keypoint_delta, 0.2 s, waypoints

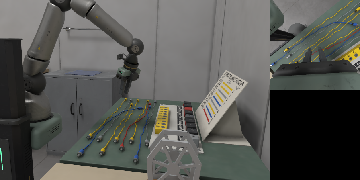R -47 241 1108, -22 95 20, 67 1 74, 24. Base. Camera 413, 1 21 98, 100 -3 0

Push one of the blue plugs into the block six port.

R504515532503496534520496513 B499500500
